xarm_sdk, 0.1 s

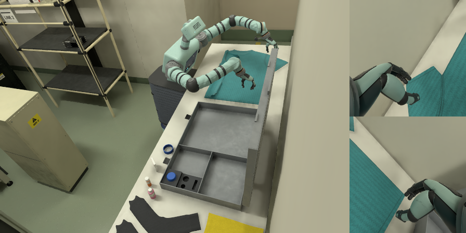R 666 -146 114, -7 -1 -100, 99 15 -7, 38, tips 12 14 104, 18 65 105, 4 65 105. L 689 322 111, 2 -1 -100, -99 11 -2, 36, tips 13 -15 105, 18 -64 105, 3 -64 105. Base. Camera 1085 -1440 1173, -47 56 -68, 85 51 -17
right.set_servo_cartesian([666.3, -146.4, 113.7, -175.8, 0.0, 98.9])
right.set_gripper_position(406)
right.move_thumb(12.3, 13.9, 104.4)
right.move_index(17.8, 65.0, 105.3)
right.move_middle(3.7, 65.1, 105.1)
left.set_servo_cartesian([688.7, 322.0, 111.0, -178.7, -0.2, -96.1])
left.set_gripper_position(378)
left.move_thumb(12.6, -15.0, 104.6)
left.move_index(17.7, -63.5, 105.4)
left.move_middle(3.3, -63.5, 105.4)
base.move(0.0, 0.0, 0.0)

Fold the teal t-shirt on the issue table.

right.set_servo_cartesian([705.2, -145.1, 87.1, -177.4, -0.1, 98.9])
right.set_gripper_position(409)
right.move_thumb(12.4, 13.8, 104.4)
right.move_index(17.8, 65.3, 105.3)
left.set_servo_cartesian([724.2, 326.8, 84.6, -177.4, 0.2, -96.1])
left.move_thumb(12.4, -14.7, 104.6)
left.move_index(17.7, -64.1, 105.4)
left.move_middle(3.3, -63.4, 105.4)
base.move(0.2, -0.1, 0.0)
